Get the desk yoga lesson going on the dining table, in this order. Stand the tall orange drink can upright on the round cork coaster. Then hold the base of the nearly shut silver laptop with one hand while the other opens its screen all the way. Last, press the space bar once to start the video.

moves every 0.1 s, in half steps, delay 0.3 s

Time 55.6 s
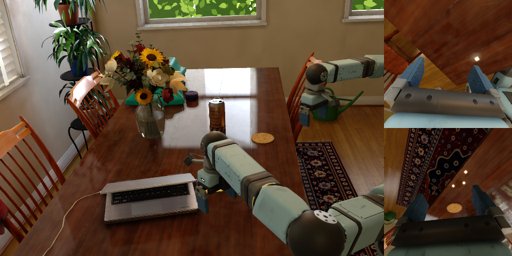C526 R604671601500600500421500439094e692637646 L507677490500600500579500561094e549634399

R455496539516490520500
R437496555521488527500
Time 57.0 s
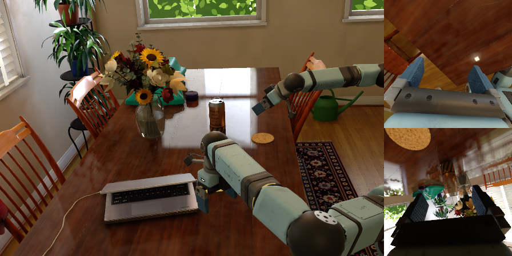C526 R554671642429560536451494413094e685647646 L507677490500600500579500561094e549634399

R438508543515490522500
R445508536514492518500
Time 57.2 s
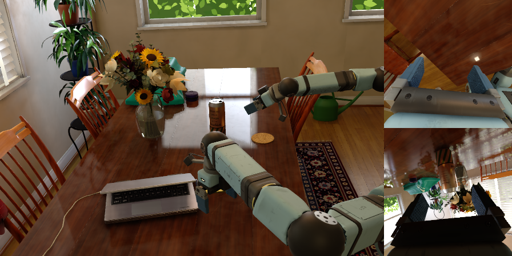C526 R546672648421549537456496410094e682652645 L507677490500600500579500561094e549634399

R460506527510496513500
R476502517505496509500
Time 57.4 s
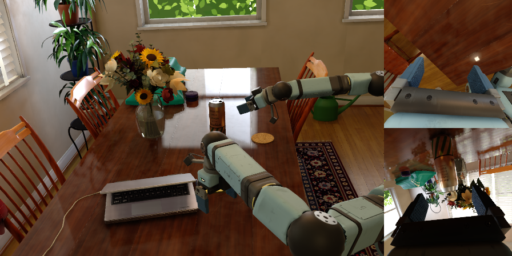C526 R539672653416541536460498409094e678655644 L507677490500600500579500561094e549634399

R489502509501498504500
hold
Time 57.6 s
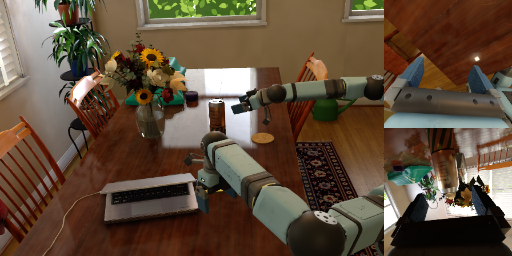C526 R534673656414535536461500408094e675658642 L507677490500600500579500561094e549634399

hold
R500500500
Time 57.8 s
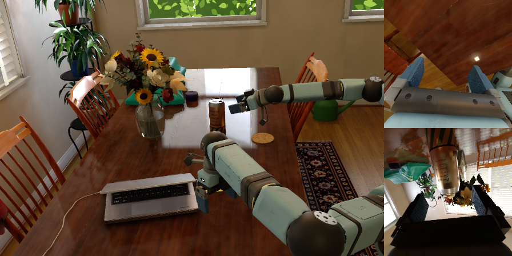C526 R533673657413533535462500407094e674659641 L507677490500600500579500561094e549634399

R498500502
R485506508
R468512514
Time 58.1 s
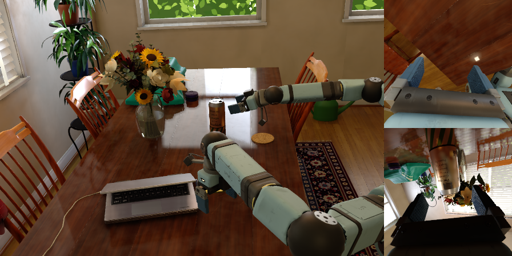C526 R533673657413533536462500407094e673659641 L507677490500600500579500561094e549634399

R451518520
R440522527
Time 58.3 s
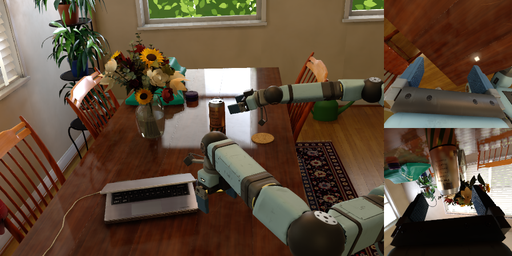C526 R532674658413533536462500407094e672659640 L507677490500600500579500561094e549634399

R442522525
R451520522
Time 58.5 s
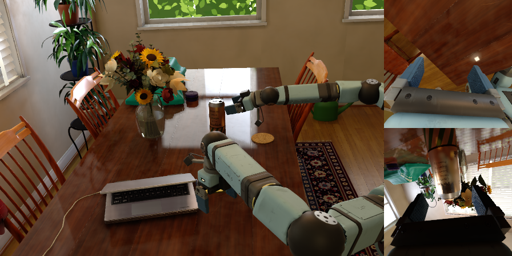C526 R526676660413533536462500407094e666660636 L507677490500600500579500561094e549634399

R464514516
R477510509
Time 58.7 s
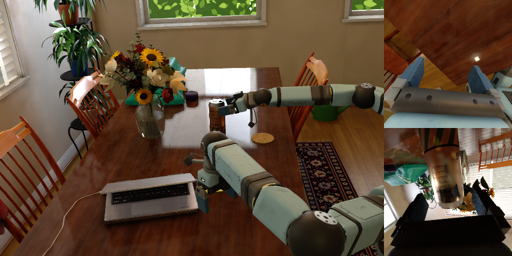C526 R520678663413533536462500407094e659663630 L507677490500600500579500561094e549634399

R487506506
hold
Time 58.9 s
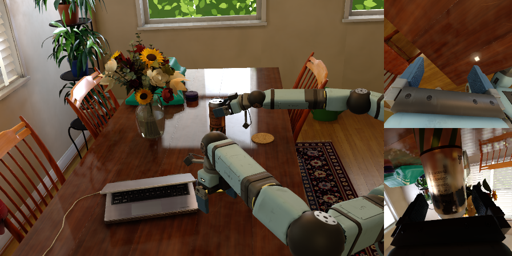C526 R515680665413533536462500407094e653665623 L507677490500600500579500561094e549634399

hold
R500498498500500502493
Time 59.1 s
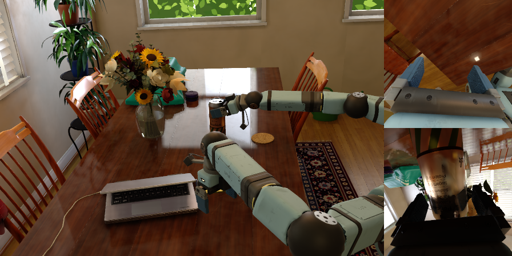C526 R514681666412533536462500407094e650667620 L507677490500600500579500561094e549634399

hold
R500500500500500500500
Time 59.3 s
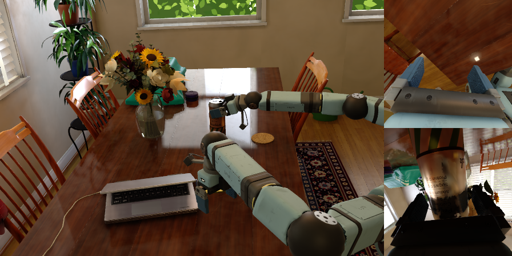C526 R514681666413533536462500407094e650667620 L507677490500600500579500561094e549634399

hold
R500500500500500500493
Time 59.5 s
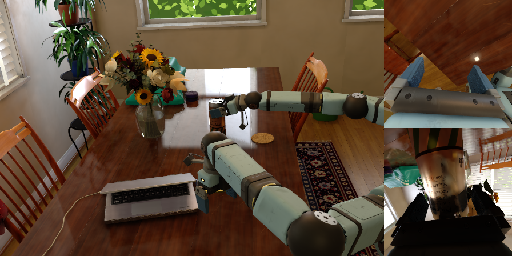C526 R514680665412532536462500407093e650667621 L507677490500600500579500561094e549634399

hold
R500500500500500500493
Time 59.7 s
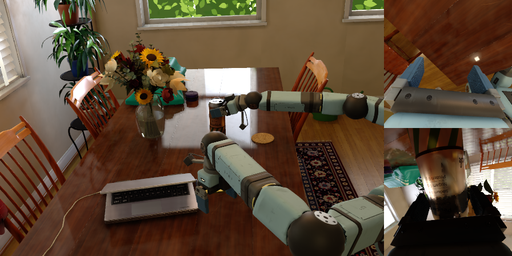C526 R514680665412532536462500407087e650667620 L507677490500600500579500561094e549634399

hold
R500500500500500500493
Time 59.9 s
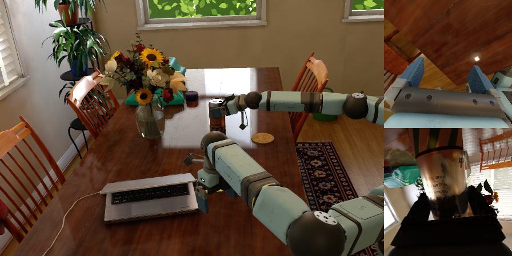C526 R514680665412532536462500407080e650667621 L507677490500600500579500561094e549634399

hold
R500502500500500500493
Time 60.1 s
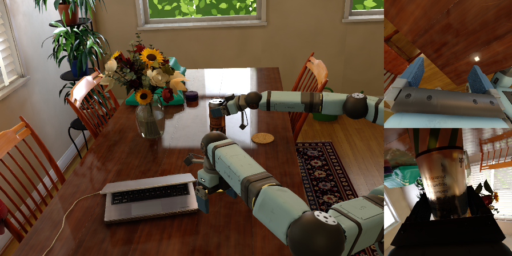C526 R514680665412532536462500407073e650667621 L507677490500600500579500561094e549634399

hold
hold
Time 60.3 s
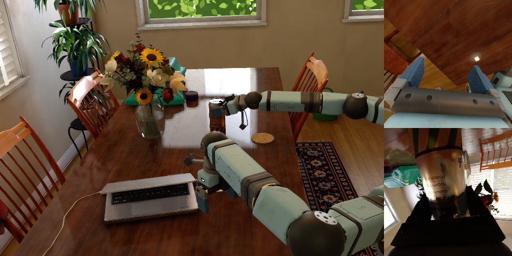C526 R514680665412532536462500407069e650667621 L507677490500600500579500561094e549634399

R502490500
R506478499500500498500
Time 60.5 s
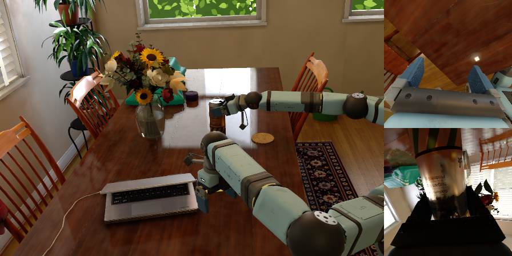C526 R514680665412532536462500407069e650667621 L507677490500600500579500561094e549634399

R521462497
R535454492502502500500
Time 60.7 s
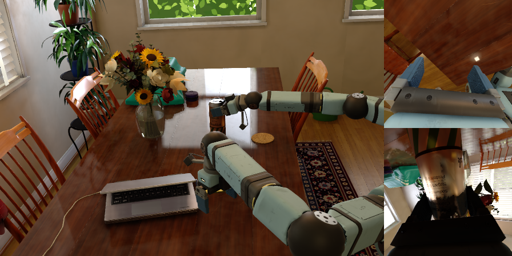C526 R514680665412532536462500407069e651666621 L507677490500600500579500561094e549634399

R562464490502504500500
R585478484500504500500
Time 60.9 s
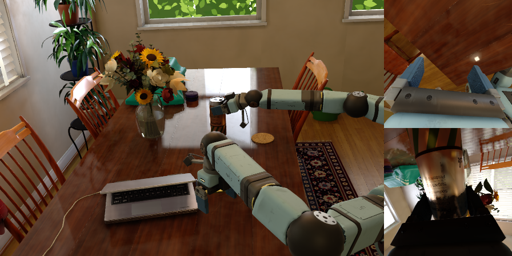C526 R516676665413533536462500407069e653663624 L507677490500600500579500561094e549634399

R601488482500504500500
R603492479500506502500
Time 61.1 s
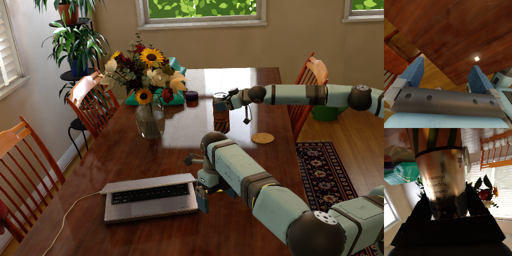C526 R522673664413533538460501408069e661658631 L507677490500600500579500561094e549634399

R603494479500506502500
R601496480500506502500e593506550
